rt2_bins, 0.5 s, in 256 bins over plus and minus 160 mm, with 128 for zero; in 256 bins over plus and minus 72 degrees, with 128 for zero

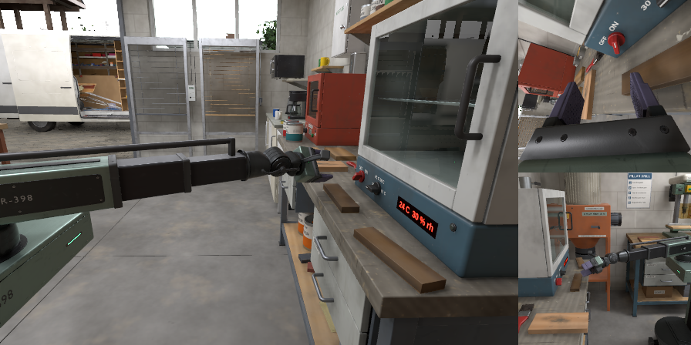R 796 364 998, 86 47 -20, 15 -61 -78, 66. Base. Camera 562 -489 1227, 4 96 -28, 100 -4 1

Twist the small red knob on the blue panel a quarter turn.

0 127 128 128 128 128 128 0 128 128 128
